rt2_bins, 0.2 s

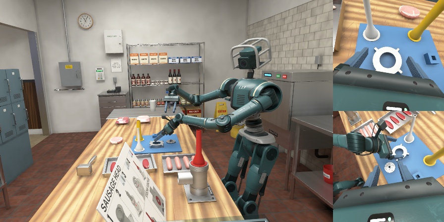R 560 -164 227, 33 63 -71, 89 -46 0, 51. L 677 -58 75, 73 -26 -63, -34 -94 -1, 107. Base. Camera 915 1383 567, -20 -96 -21, -98 22 -3

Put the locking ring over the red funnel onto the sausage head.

0 128 128 128 128 128 128 137 130 125 114 128 128 128 6 128 128 128
